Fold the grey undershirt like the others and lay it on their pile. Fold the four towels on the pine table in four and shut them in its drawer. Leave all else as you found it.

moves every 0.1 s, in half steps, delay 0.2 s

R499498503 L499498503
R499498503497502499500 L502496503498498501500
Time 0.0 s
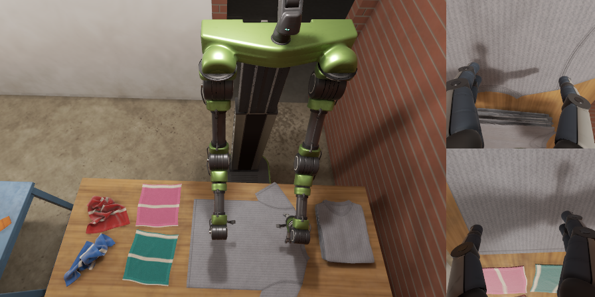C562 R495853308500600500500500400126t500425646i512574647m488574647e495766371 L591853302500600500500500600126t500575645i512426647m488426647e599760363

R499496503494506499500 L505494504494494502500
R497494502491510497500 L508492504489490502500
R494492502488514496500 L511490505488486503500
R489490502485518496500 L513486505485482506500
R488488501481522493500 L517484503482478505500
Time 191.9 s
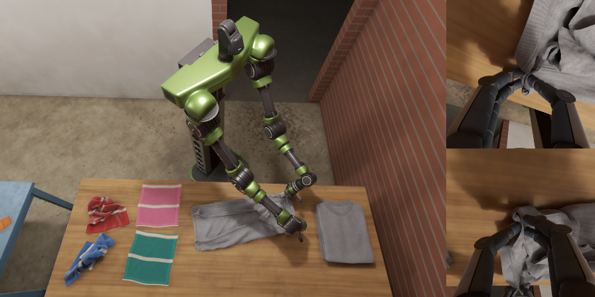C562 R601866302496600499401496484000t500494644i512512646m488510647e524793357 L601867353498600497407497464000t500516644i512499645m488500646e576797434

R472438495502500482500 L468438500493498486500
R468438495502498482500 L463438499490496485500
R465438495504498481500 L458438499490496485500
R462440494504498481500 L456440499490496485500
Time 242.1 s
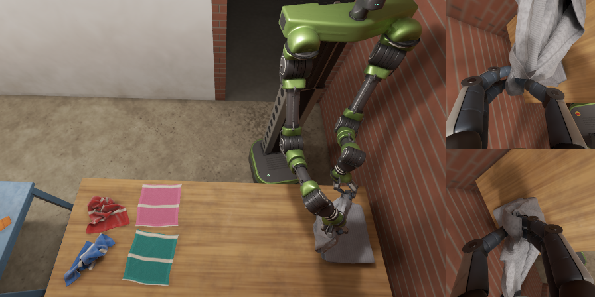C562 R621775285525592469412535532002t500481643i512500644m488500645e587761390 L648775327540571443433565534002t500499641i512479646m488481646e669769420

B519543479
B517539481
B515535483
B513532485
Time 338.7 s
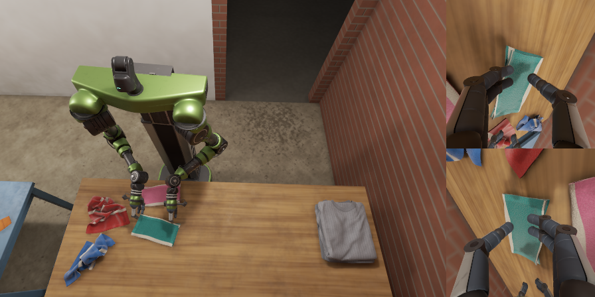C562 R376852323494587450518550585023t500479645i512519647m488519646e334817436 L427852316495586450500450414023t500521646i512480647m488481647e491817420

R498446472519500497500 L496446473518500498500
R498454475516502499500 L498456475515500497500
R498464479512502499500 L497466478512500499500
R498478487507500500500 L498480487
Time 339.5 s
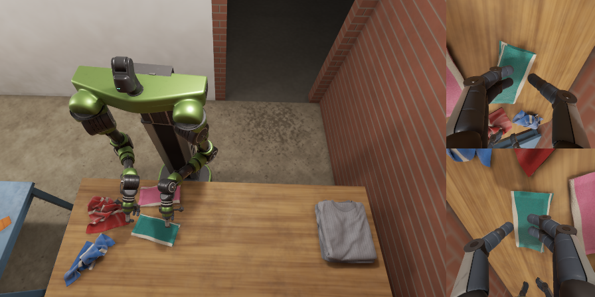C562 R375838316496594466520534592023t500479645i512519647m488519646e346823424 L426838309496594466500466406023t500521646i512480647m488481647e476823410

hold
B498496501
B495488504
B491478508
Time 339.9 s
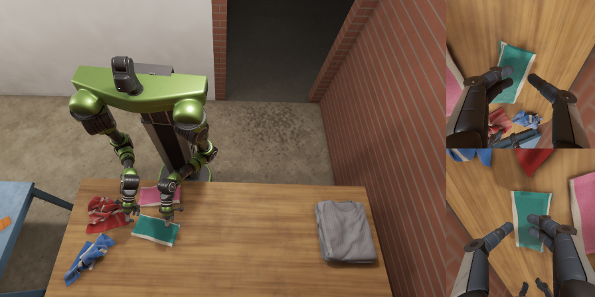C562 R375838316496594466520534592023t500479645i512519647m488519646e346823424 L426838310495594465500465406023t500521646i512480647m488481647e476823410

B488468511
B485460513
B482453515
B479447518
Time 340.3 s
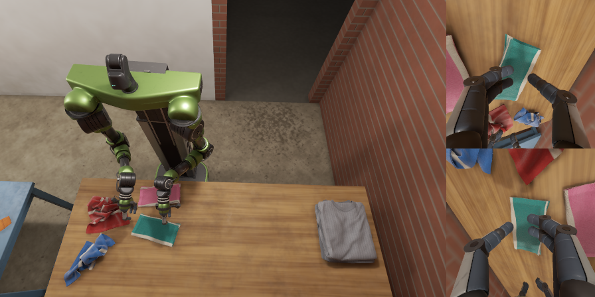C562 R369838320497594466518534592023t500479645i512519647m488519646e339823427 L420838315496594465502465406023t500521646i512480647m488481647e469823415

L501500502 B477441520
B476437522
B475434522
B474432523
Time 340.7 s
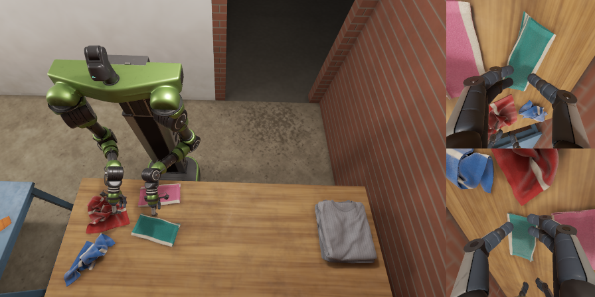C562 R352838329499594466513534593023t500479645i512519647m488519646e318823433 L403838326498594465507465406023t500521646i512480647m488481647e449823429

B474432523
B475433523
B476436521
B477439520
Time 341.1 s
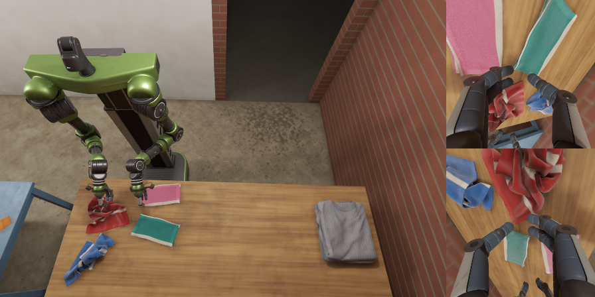C562 R331838339501594466507534594023t500479645i512519647m488519646e291823441 L382838340501594465513465407023t500521646i512480647m488481647e422822445

B479445519
B481451517
B484458514
B487466511
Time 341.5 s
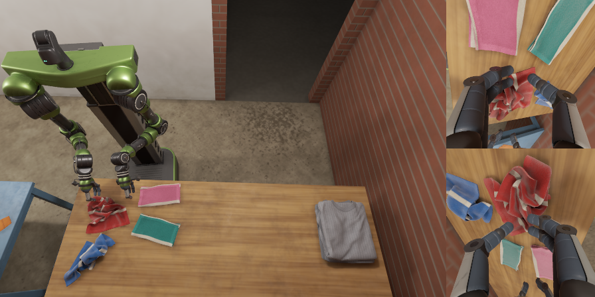C562 R313838346503594466501534594023t500479645i512519647m488519646e266823446 L364838350503594465518465408023t500521646i512480647m488481647e396822457

B490475509
B493484506
hold
hold
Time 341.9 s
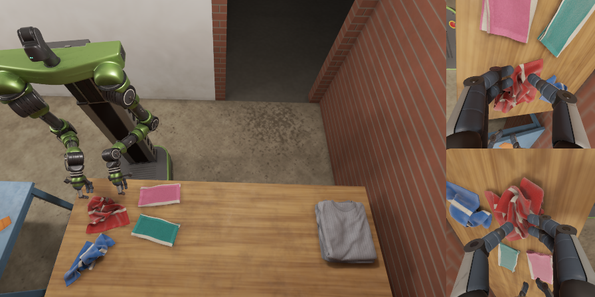C562 R302838350504594466498534594023t500479645i512519647m488519646e251823448 L353838355504594465521465409023t500521646i512480647m488481647e381822464

hold
hold
L498498501502500499500
L497498502
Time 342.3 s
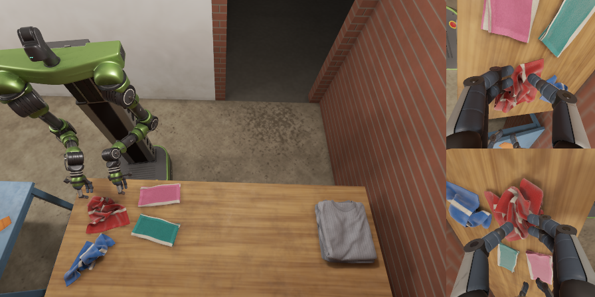C562 R303838350504594466498534594023t500479645i512519647m488519646e249823448 L354838355504594465521465409023t500521646i512480647m488481647e379822465

hold
hold
hold
R499500484503500501500t500498500i500502500m500502500 L501500487503500501500t500504500i500496500m500496500
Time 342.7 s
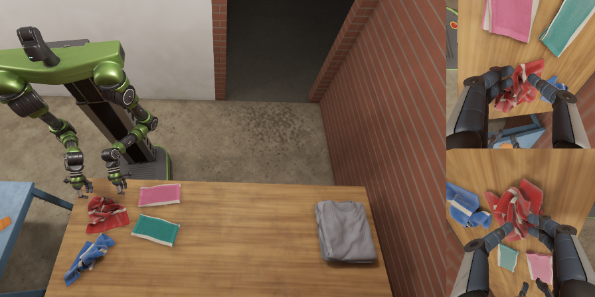C562 R302838350504594466498534594023t500479645i512519647m488519646e249823448 L353838355504594466521466408023t500521646i512480647m488481647e379823464

R498500465506498501500 L498502472506498501500t500506500i500495500m500494500
R496504437508496502500 L497508449508498502500i500495500
R494508420511496502500 L496516433510496500500
R494514410514496503500 L494522424513496501500
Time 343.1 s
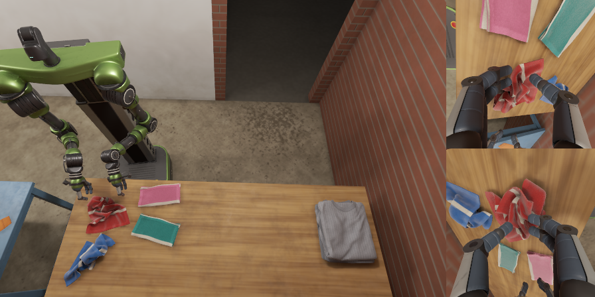C562 R302838347504595468498532595026t500478645i512521647m488521646e251823446 L353838353504595468522468408031t500524646i512477647m488477647e378823462

R493518408514494503500 L494526424516496502500
R493522411514494503500 L493530430516496502500
R493526415514494503500 L495532431516496502500
R492530421514496503500 L493538437514498503500
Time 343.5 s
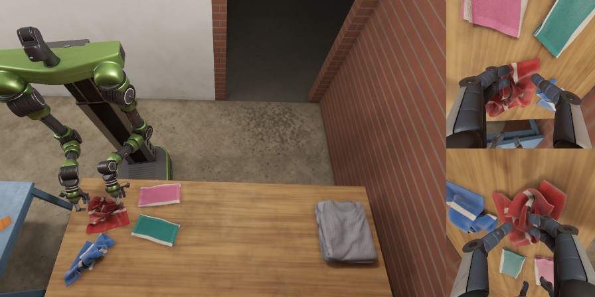C562 R301841331503597476494524597027t500477645i512521647m488521646e261825434 L352843340504597476524476406035t500526646i512475647m488475647e372825448

R493534425514498503500 L493542440516498502500
R493542430517500503500 L493548444517500503500
R496552433518502502500 L493554447517500503500
R493562437518504502500 L492562450518500505500
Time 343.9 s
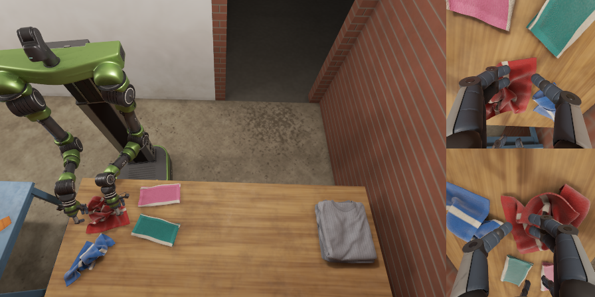C562 R300847318502599485492515598027t500477645i512521647m488521646e267824421 L351849329503599485526485405035t500526646i512475647m488475647e368824435

R494568441517504503500 L493566454517500503500
R493562454514504503500 L494560463514500503500
R496550466511502502500 L496548473511500502500
R498528482 L498528487
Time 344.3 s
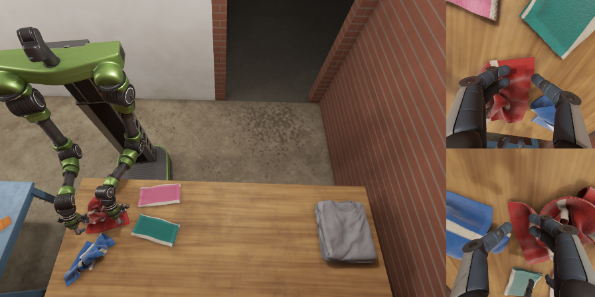C562 R299858307500600496493504600027t500477645i512521647m488521646e270821408 L350860320501600496526496404035t500526646i512475647m488475647e365822423

R498512494
L498502501
hold
hold
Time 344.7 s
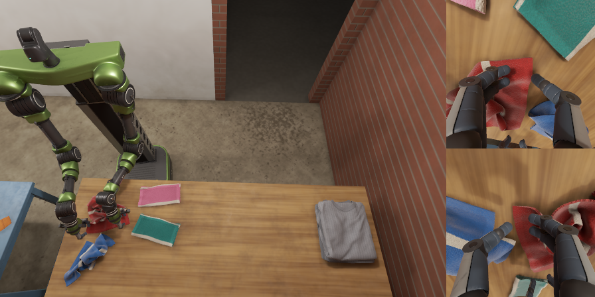C562 R298863303500600500494500600027t500477645i512521647m488521646e271819403 L349865318500600500526500403035t500526646i512475647m488475647e364820418

R501502502 L500500500500498500500
R504516502503502501500 L498512497503494501500
R505528504504502499500 L494526494506490501500
R507530503507502500500 L491538494507488500500
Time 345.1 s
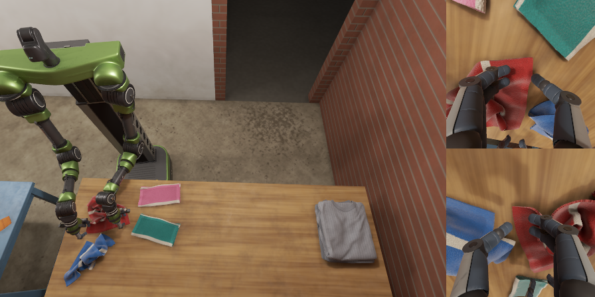C562 R298863303500600500494500600027t500477645i512521647m488521646e271819403 L349866318500600500527500404035t500526646i512475647m488475647e364820418

R507526503509500499500 L491540494507486500500
R504520502 L493536497
R501518502 L497530499503494501500
R499516503 L499524503
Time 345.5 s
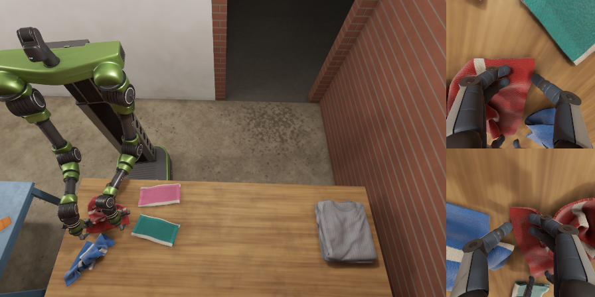C562 R300868304500600505495495600027t500477645i512521647m488521646e272819401 L348872316500600504533504406035t500526646i512475647m488475647e363819415

L499520503
R501502502 L499516503
L499512503m500501500
R501502497 L499508503
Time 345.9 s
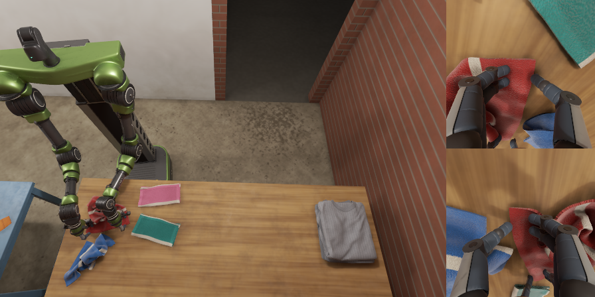C562 R300871304500600505495495600027t500477645i512521647m488521646e272818401 L348874316500600504535504406034t500526645i512474646m488474646e363818414

R500506500 L499506503
R500506500
R499506503 L499504506t500502501
R499506503 Li500501500
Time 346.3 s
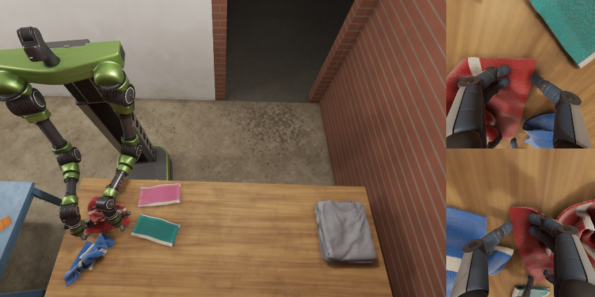C562 R300871304500600505495495600027t500477645i512521647m488521646e272818401 L348874316500600505535505406034t500525645i512474646m488474646e363818413

R499506503 Lt500502501m500501501
L499504503i500501501
Lt500502501
hold
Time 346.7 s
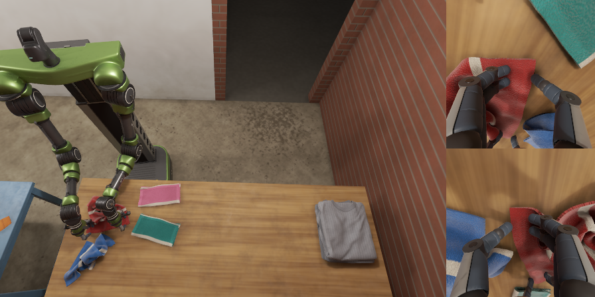C562 R300873304500600505495495600027t500477645i512521647m488521646e272818401 L348874316500600505535505406034t500526645i512475646m488475647e363819414

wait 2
R500502500
R500508500
R501512502 Li500500499
R501512502 Lm500499499
R499510503 Lt500502500
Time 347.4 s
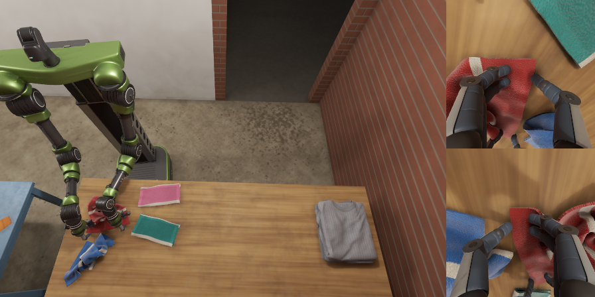C562 R300873304500600505495495600027t500477645i512521647m488521646e272818401 L348874316499600505535505406034t500526646i512475647m488475647e363819414

R499508503
R499506503 Li500499500m500499500
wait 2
Lm500499501
Rm500500501 Li500500501
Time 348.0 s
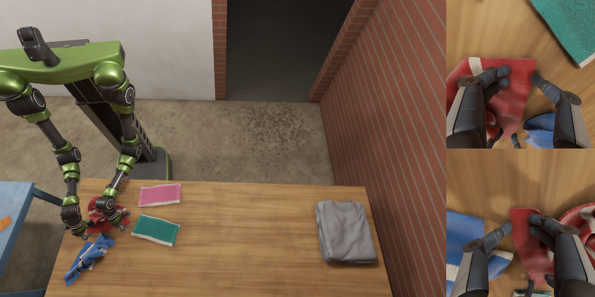C562 R300874304500600505495495600027t500478645i512521647m488521647e272818401 L348874316499600505535505406034t500526645i512475647m488475646e363819414

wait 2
R499504503t500505500i500495500m500495500 Lt500496500i500505500m500504500
Lm500505500
Ri500495500m500495500 L499506503t500495500i500505500
Rt500505500i500495500m500495500 Lt500496500i500505500m500505500
Rt500505500i500495500m500495500 Lt500496500i500505500m500505500
R500506500i500495500m500495500 Lt500496500i500505500
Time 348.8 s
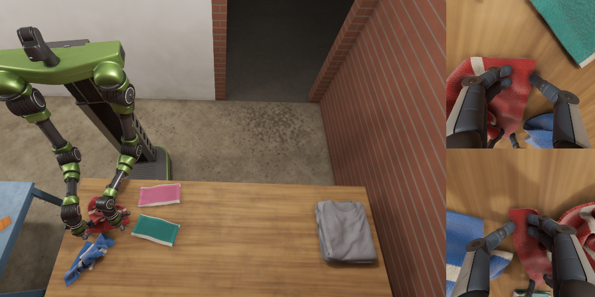C562 R300874304500600505495495600018t500482645i512518647m488517647e272818401 L347874316499600505535505406027t500522645i512479647m488479646e363819414

Rt500505500i500495500m500495500 L501504502t500496500i500505500m500505500
Rt500505500i500495500m500495500 Lt500496500i500505500
Ri500495500m500495500 Lt500496500i500505500m500504500
R501504502t500505500i500495500m500495500 L501506502t500496500i500505500m500504500
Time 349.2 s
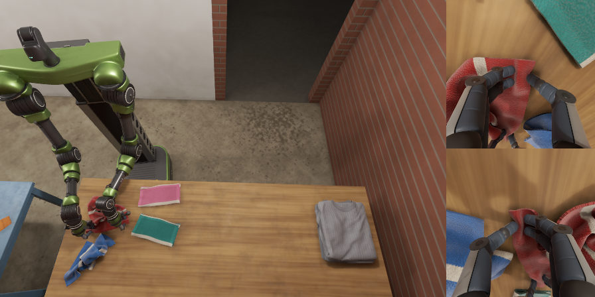C562 R300874304500600505495495600008t500488645i512513647m488512647e272818401 L347874316499600505535505406018t500518645i512483646m488483646e363818413

Rt500505500i500495500m500495500 Lt500496500i500505500m500504500
Rt500505500i500495500m500495500 Lt500496500m500504500
Rt500506500i500494500m500494500 L501504502t500495500i500504500m500504500
Rt500502499i500494499m500499499 Lt500495500i500505500m500505500
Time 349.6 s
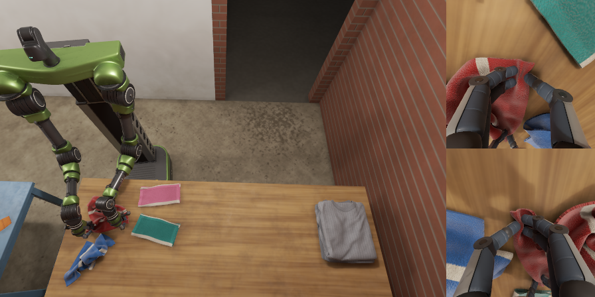C562 R300874304500600505495495600001t500491646i512509647m488509647e272818401 L347874316499600505535505406010t500514646i512488646m488486646e363818413

R498506501t500509496i500494497m500493497 Lt500494500m500501500
R498506501t500519490i500485493m500485493 Lt500498499i500505500
Rt500528483i500479489m500478489 Li500505500
Rt500529482i500477488m500476488 Li500506500
Lt500497499i500501500
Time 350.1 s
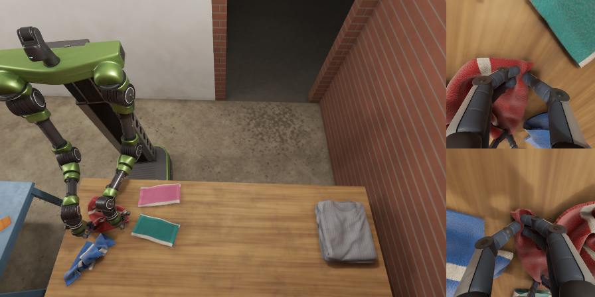C562 R300874304500600505495495600000t500492646i512508647m488508647e272818401 L347874316499600505535505406007t500512647i512491647m488486647e363818413

Lt500487495i500508496m500509497
Lt500477489i500515492m500516493
Lt500472484i500520489m500522490
R499504503
Lm500517492
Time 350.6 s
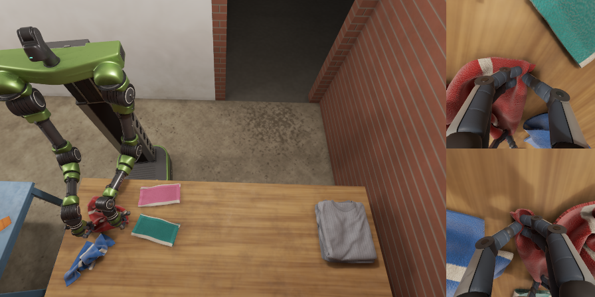C562 R300874304500600505495495600000t500494646i512507647m488507647e272818401 L347874316499600505535505406002t500510645i512494646m488487646e363818413

R499506503
hold
hold
R499504503 L501506502
hold
hold
hold
R499506503
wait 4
R498492504498500501500 L501492504499502498500
R497478507496500501500 L500476507497504499500
R495458511493502500500 L500456510493504500500
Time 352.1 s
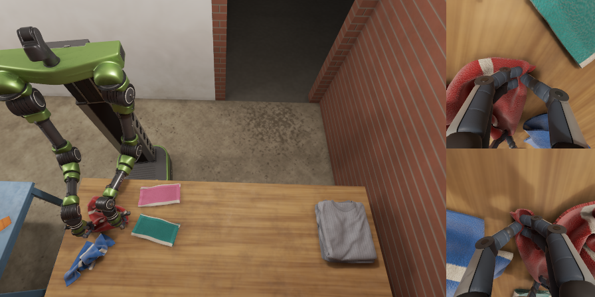C562 R300874304500600505495495600000t500494646i512507646m488507647e272818401 L347874316499600505535505406000t500508644i512494645m488491645e363818413

R496440515490502500500 L497438514490506500500
R493424522487502499500 L497424517487506499500
R492414524487502499500 L495412518486508497500
R491410526487502499500 L495410521486508497500
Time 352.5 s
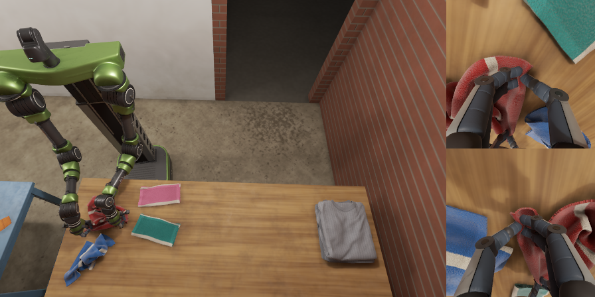C562 R299868305500600502496498600000t500494646i512507646m488507647e271820404 L347869317500600502533502406000t500508644i512495645m488491645e363820416

R490410528488502501500 L493408522489506498500
R488412532490502500500 L492410524489506498500
R489410537490502500500 L491410526492506498500
R488410539490504500500 L490412528491506497500
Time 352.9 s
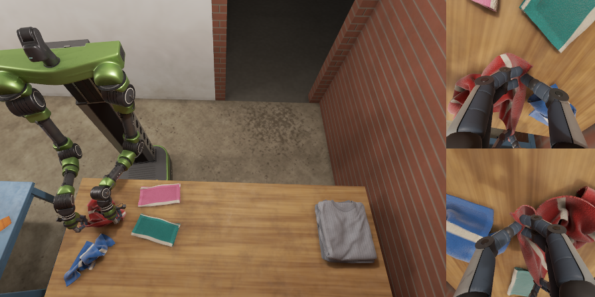C562 R298854309501600494497506600000t500494646i512507646m488507647e270821409 L346854320501600494529494404000t500508644i512495645m488491644e364821421

R488412542490504500500 L491412530492506498500
R488412542490504500500 L491412530490506500500
R488412542492502498500 L491412530490506500500
R488412539492502498500 L491412530492506498500
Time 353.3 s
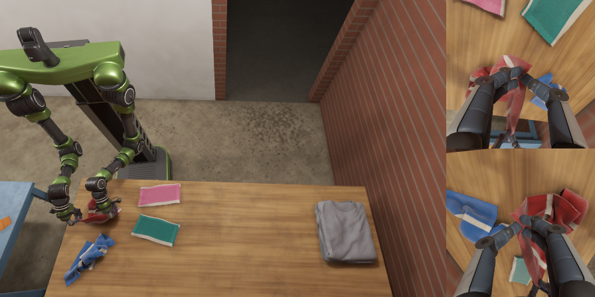C562 R296838315501599487499513599000t500494646i512507646m488507647e269822413 L345838324502599488525488404000t500508644i512495645m488491644e363821423

R488412539492502498500 L493412529492506498500
R490412538492502498500 L493412529492506498500
R491410540493502500500 L495410528492506498500
R493410539493502500500 L495410528492506498500
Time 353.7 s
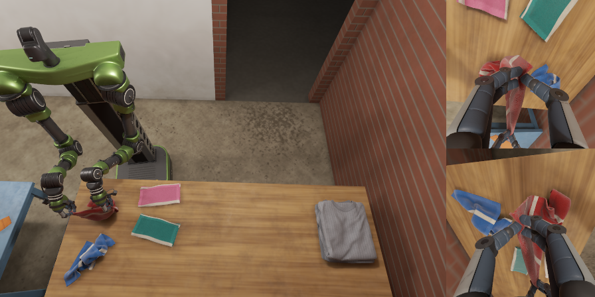C562 R293824321502598482500518598000t500494646i512506646m488507647e268823415 L343824329502598482522482404000t500508644i512495645m488491644e362821422

R493412539493502500500 L495412528492506498500
R493420536493500500500 L495420525493504497500
R495428532493500500500 L497428524493504497500
R496442527494500499500 L496442519
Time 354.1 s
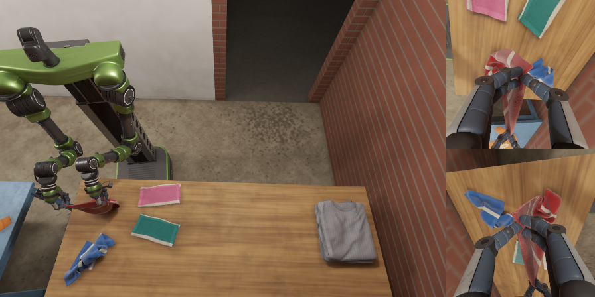C562 R292808328502597477501523597000t500494646i512506646m488507647e270822412 L342808333502597477518477404000t500508644i512495645m488492644e360820419

R497456521 L498454516497504499500
R497472514497502499500 L500472510497502499500
hold
hold
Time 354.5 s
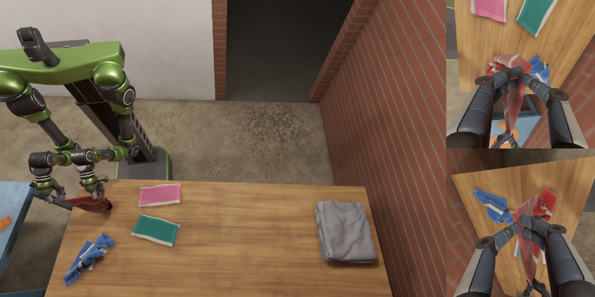C562 R291798332503596473501527596000t500494646i512506646m488507647e272821408 L342798336503596473516473405000t500508644i512495645m488492644e357818415

hold
hold
hold
hold
